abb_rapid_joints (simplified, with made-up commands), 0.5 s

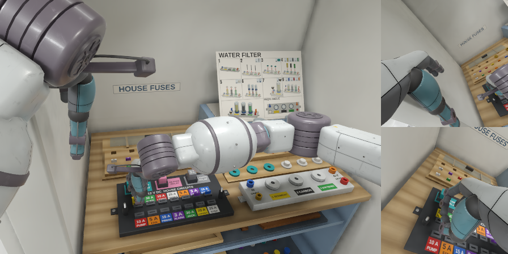R joints 101 7 -87 98 42 -95 104, 677 228 62, -4 13 -99, 97 -24 -7, 0, tips 24 46 135, 34 61 133, 9 55 79. L joints 79 72 -14 134 68 -95 38, 575 360 410, 25 9 -96, -97 9 -24, 119, tips 22 14 152, 30 -130 154, 6 -130 154. Torso joints 452. Base. Camera 132 362 650, 75 -41 -52, -44 -90 7
T_ROB_R: MoveAbsJ [101.3,7.1,-87.2,97.6,42.3,-94.6,104.0], v10, fine, tool0;
T_ROB_R: g_MoveTo 0.0;
T_ROB_R: Set_thumb [24.3,46.3,135.2];
T_ROB_R: Set_index [33.6,61.4,133.4];
T_ROB_R: Set_middle [9.1,55.4,79.1];
T_ROB_L: MoveAbsJ [78.9,71.6,-13.8,133.8,67.9,-95.0,38.1], v10, fine, tool0;
T_ROB_L: g_MoveTo 119.0;
T_ROB_L: Set_thumb [21.5,13.7,151.9];
T_ROB_L: Set_index [29.9,-129.7,153.6];
T_ROB_L: Set_middle [5.8,-130.2,154.5];
Set_torso [452.2];
Set_base [0.0,0.0,0.0];

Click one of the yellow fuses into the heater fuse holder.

T_ROB_R: MoveAbsJ [101.8,7.1,-86.5,98.0,42.8,-95.4,103.7], v30, fine, tool0;
T_ROB_R: Set_thumb [28.5,64.5,123.1];
T_ROB_R: Set_index [30.3,54.0,130.5];
T_ROB_R: Set_middle [9.1,55.4,79.0];
